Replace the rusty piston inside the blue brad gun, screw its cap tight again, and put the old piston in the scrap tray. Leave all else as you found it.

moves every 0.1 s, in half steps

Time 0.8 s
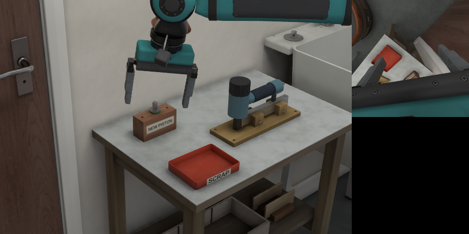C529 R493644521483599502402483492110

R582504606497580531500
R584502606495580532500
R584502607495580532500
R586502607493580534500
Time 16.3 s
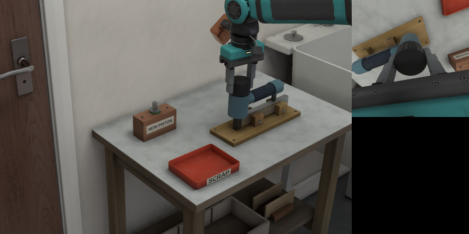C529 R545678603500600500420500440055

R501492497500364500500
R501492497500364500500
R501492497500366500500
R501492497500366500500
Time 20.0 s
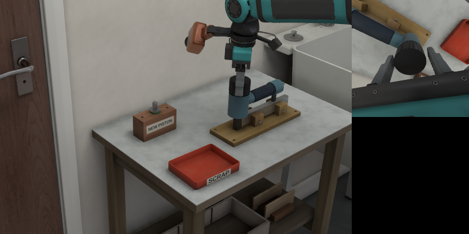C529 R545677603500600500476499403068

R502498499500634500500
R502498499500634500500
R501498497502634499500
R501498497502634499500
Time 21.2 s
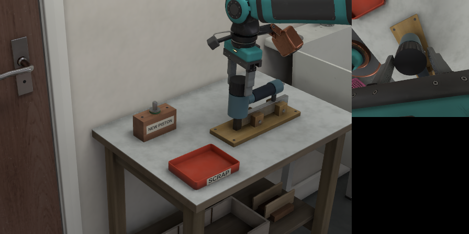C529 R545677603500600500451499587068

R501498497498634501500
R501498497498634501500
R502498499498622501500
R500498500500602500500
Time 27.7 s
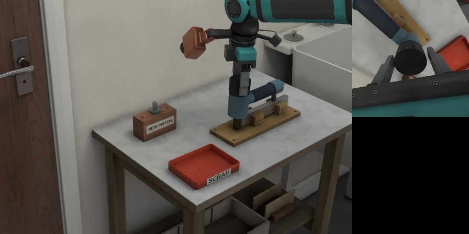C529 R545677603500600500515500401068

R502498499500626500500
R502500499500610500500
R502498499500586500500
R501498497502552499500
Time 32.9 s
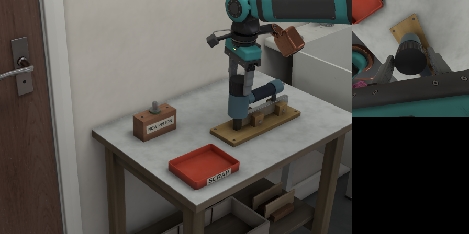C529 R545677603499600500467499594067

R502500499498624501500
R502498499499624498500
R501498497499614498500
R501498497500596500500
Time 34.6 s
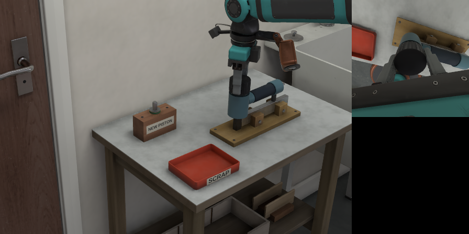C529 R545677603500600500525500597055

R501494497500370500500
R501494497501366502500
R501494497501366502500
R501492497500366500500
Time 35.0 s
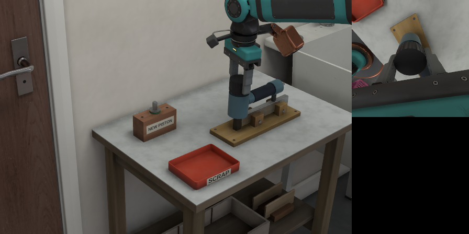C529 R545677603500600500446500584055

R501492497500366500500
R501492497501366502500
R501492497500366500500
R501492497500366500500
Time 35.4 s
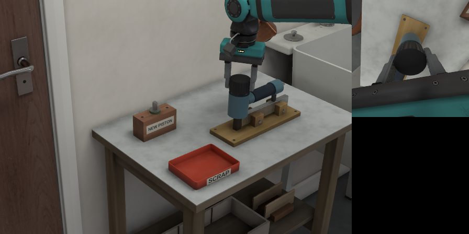C529 R545676603500600500402500518055

R502494499500366500500
R500496500501366502500
R500498500501366502500
R502498499501366502500
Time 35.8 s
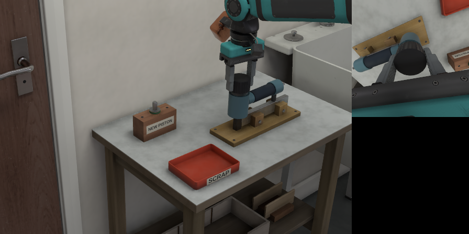C529 R544676603500600500421500439055

R502498499500366500500
R502496499500366500500
R501496497498366501500
R501496497498366501500
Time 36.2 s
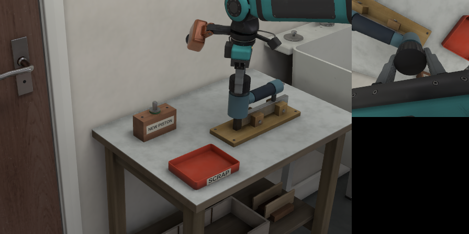C529 R545676603500600500491500400055

R502498499500366500500
R502498499500366500500
R502498499500366500500
R502496499500366500500
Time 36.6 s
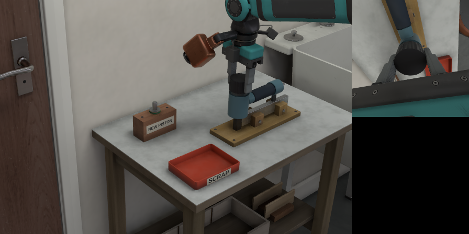C529 R545676603500600500568501426055

R502496499500366500500
R502496499499366498500
R501498497499366498500
R501498497499378498500
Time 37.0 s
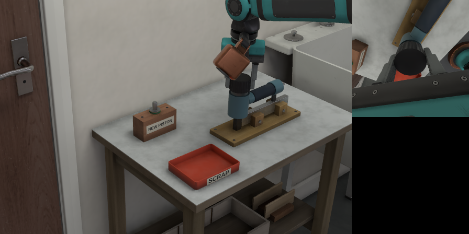C529 R545676603500600500600500500055

R501498497500398500500
R502496499500428500500
R502496499500462500500
hold
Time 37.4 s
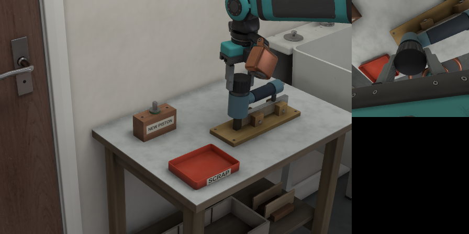C529 R545676603500600500588500547055

hold
hold
R500484500
R501468502
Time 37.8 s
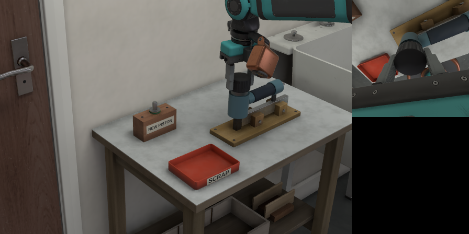C529 R545675603500600500587500549055

R497446510500510500500
R493434526500526500500
R482440556500556500500
R474458586500584500500
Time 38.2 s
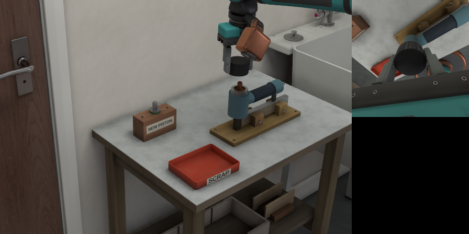C529 R542664609500600499596500529055

R467482608500604500500
R464502616502612499500
R467526612503608501500
R470552603503600501500
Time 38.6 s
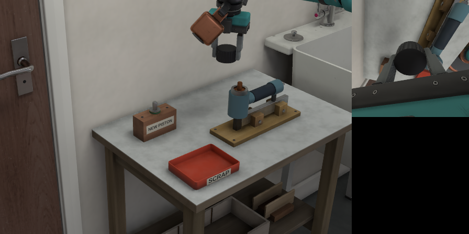C529 R536666629500600499593500464055

R475582582503580501500
R482608560501560502500
R488628536501538502500
R496638518501520502500
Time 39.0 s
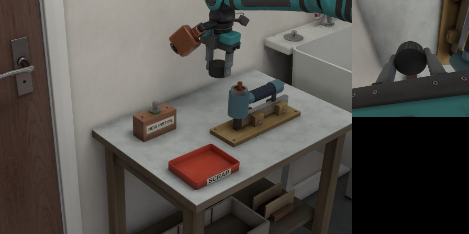C529 R532686640500600499574500433055

R500638504
R502626499502502499500
R501600497
R501572497
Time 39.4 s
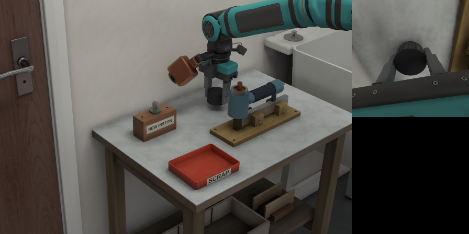C529 R532705640500600500573500432055

R501542497
R501522497
R500508500
hold
hold
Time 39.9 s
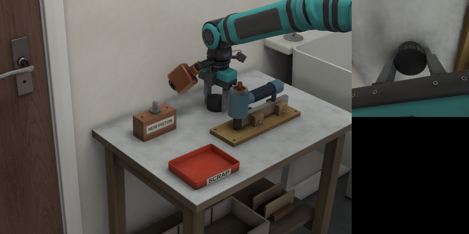C529 R532711640500600500573500432055

R501502497500500500520
hold
hold
hold
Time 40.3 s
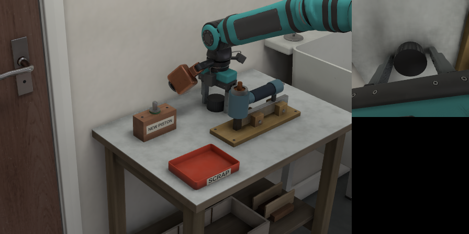C529 R532712640500600500573500432075

R502486499
R502470499
R502440499501498502500
R500406500503496501500
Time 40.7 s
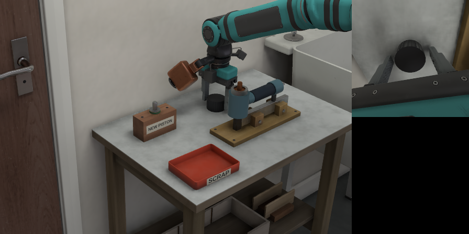C529 R532708640500600500573500432075

R500378500506494504500
R500362500508490505500
R502356495514482508500
R505360485519474510500
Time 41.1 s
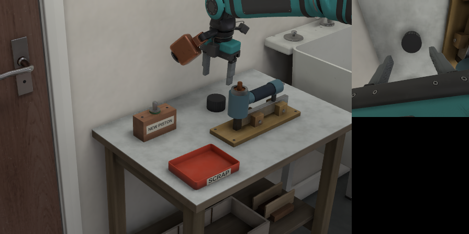C529 R532685640496600505577506437075

R513374465528460513461
R522394443537442514500
R530422421547428512500
R535452404556420507500
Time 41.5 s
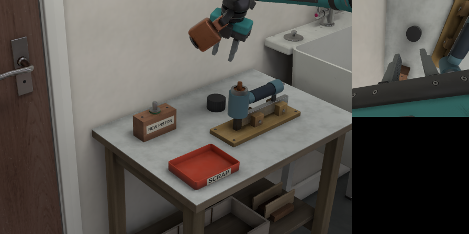C529 R535667634486597519590520461040

R540478394563418502500
R540496389566418495500
R542502389569424490500
R541506391569430485500
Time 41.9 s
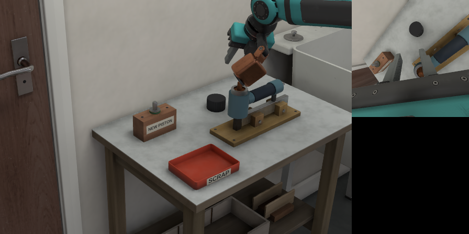C529 R542664613468583546594523525036

R535504404562442484500
R526502426548458486500
R517502453531476491500
hold
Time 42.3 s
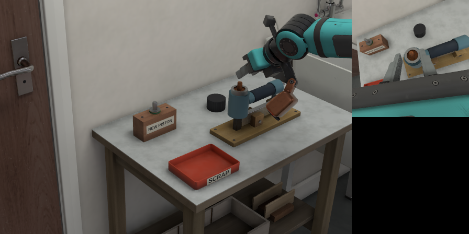C529 R547664599458568560583502555036

R504498492504496499500
hold
hold
hold
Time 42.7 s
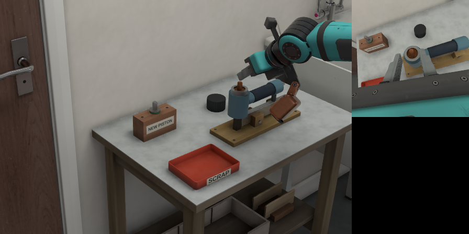C529 R548664598458567561582500557036

R497506503500500500494
R495516508
R487532517
R484540525
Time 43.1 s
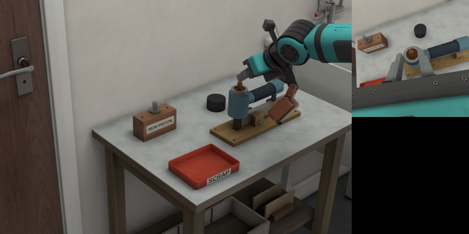C529 R547667600458567561582500557030

R482540526
R485534523
R490522514
R496512506
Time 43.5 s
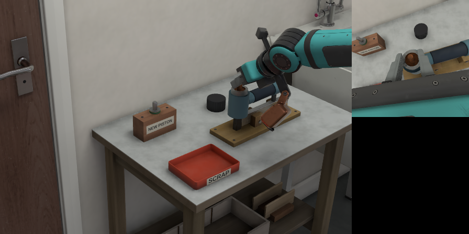C529 R544674604458567561582500557030

R499504503
hold
hold
R501498497500500500470
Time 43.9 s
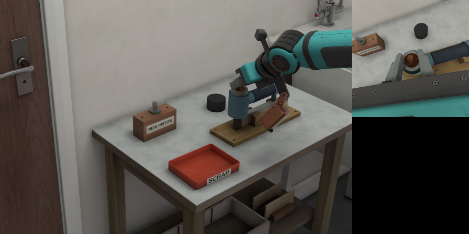C529 R543675605458567561582500557030

hold
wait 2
R501496497
R501492497
R501486497
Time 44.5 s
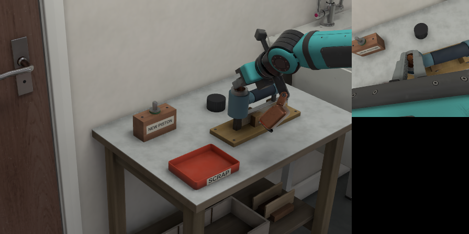C529 R543675605458567561582500557012

R501478497
R501470497
R501466497
R501462497
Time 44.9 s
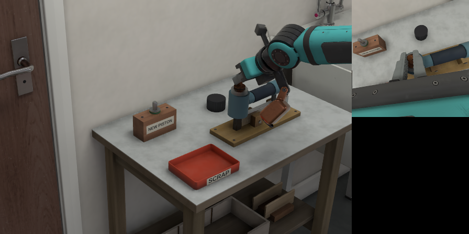C529 R543671605458568561582500557012

R501464497
R503468497
R503480497
R500492500
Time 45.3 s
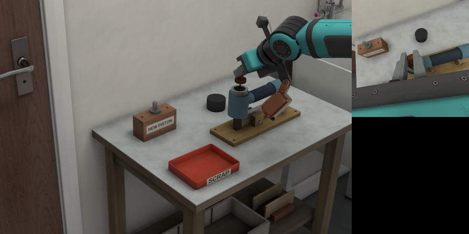C529 R544666604458567561582500557012

hold
hold
hold
hold
R502482499
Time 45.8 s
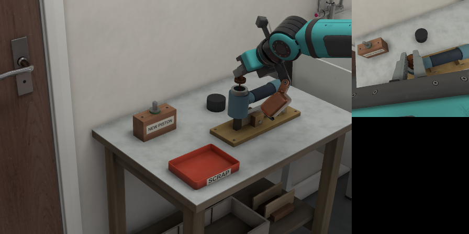C529 R543666605458567561582500557012

R501464497
R500436494496504506500
R495420487490508512500
R486426469476518528500
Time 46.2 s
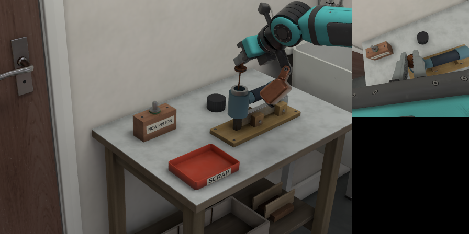C529 R543657604457568560583504555012

R477448449460530542500
R467480429442542556500
R461502418427550563500
R459518411417556563500
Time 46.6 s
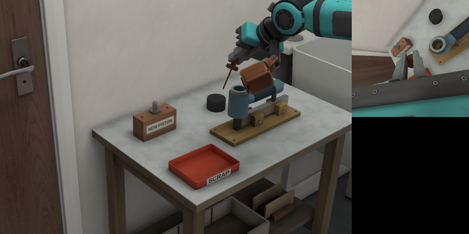C529 R537652591448571547585549521012

R458522409413560558500
R460524408410560550500
R461526412411560541500
R464532415412560532500
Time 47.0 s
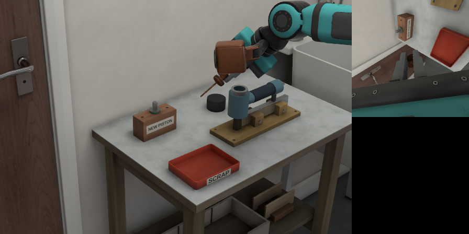C529 R530657576440575528563566459012

R468542420413560525500
R470560426413558519500
R475578432417556511500
R480602446425552504500
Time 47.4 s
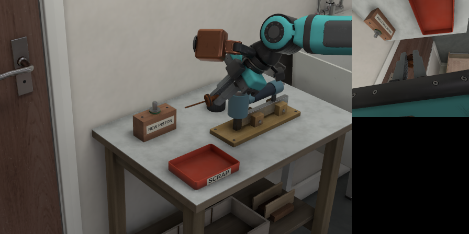C529 R525666565439578511537541417012

R487620458434546501500
R493628475448536498500
R499624485460528496500
R502600493473518495500
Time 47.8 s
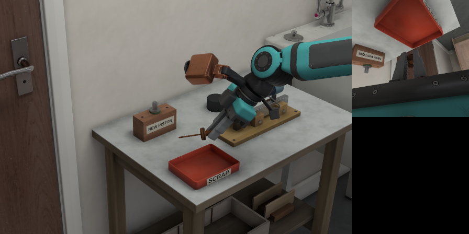C529 R523690559441581497513506401012

R502570495482512498500
R503538497491506499500
hold
hold
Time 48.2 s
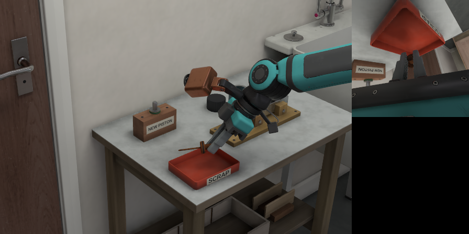C529 R524698559442581495509500400012

hold
R502506499
R502518499
R500536500
R500548500
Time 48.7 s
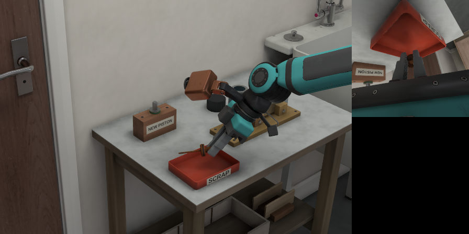C529 R524701559442581495509500400012

R500548500
R502542499
R502526499
R502514499500500500526
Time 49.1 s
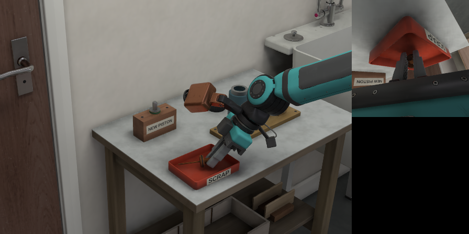C529 R523709559442581495509500400012

hold
hold
hold
hold
hold
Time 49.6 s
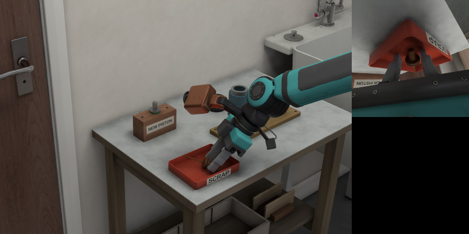C529 R523709559442581494509500400038

R502482499
R501462504500502500500
R495434515501508502500
R482416532500516504497
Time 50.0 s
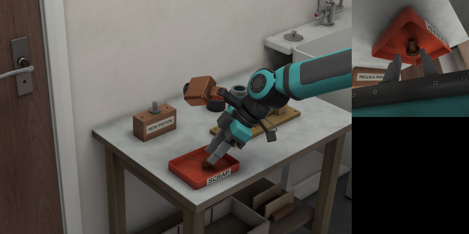C529 R523702561441581496507500400036

R459414558501528508500
R439426582500540511500
R422440601503548514500
R416450608503552514500
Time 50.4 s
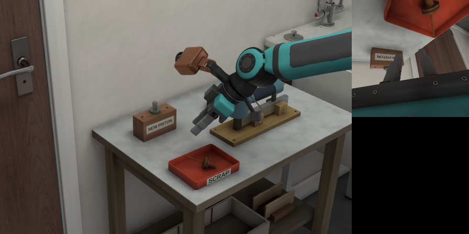C529 R512690575437577511483500401035

R416454608506552515500
R419458604506552515500
R428462593507546512500
R438466580506540511500
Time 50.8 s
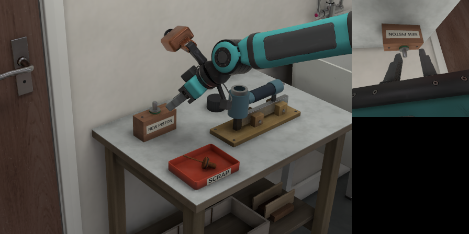C529 R498683593438572531454499411035

R456474559505530509500
R471482538505520507500
R486488520
hold
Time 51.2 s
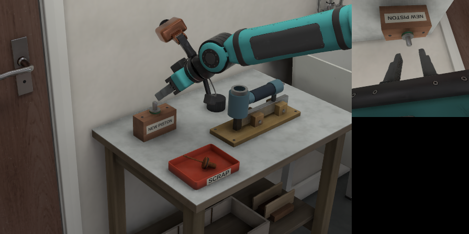C529 R493680600440569540444499417035

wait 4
R504498499
hold
R504498499
R504498499
hold
hold
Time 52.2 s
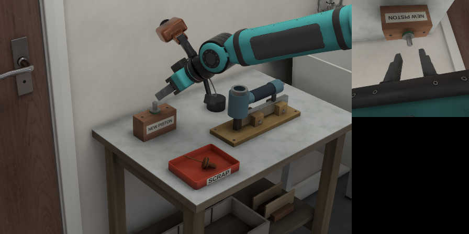C529 R493680600440569540444500417035

R497506503500500500495
R490514508
R478528515
R471538519
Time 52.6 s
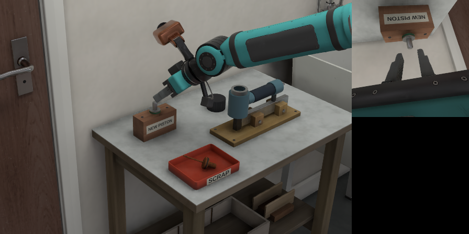C529 R490684602440569540444500417030

R471538519
R476532515
R484520510
R493512505
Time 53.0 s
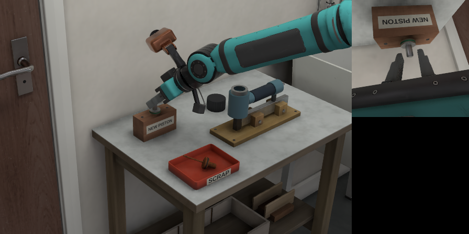C529 R486689604440569540444500417030

R499504503
hold
hold
R502496499500500500470
hold
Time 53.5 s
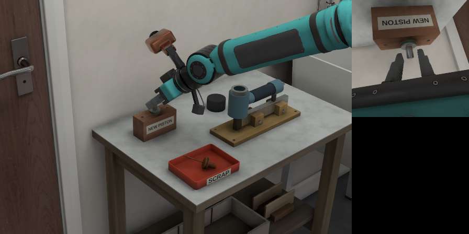C529 R486690605440569540444500417023

hold
hold
R502496499
R502488499
R502476499
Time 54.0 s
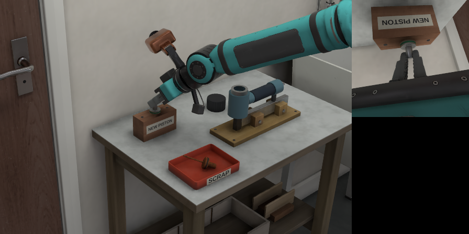C529 R486690605440569540444500417012

R502454499
R502436499
R502420499
R504410499
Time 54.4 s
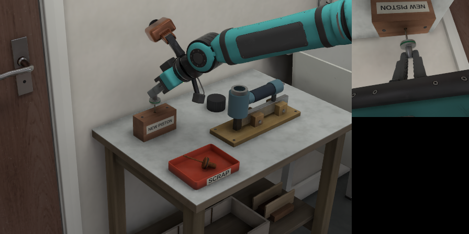C529 R486682605440569540444500417012

R510396498
R519384499501502502500
R542384499501506502500
R568396499500508500500
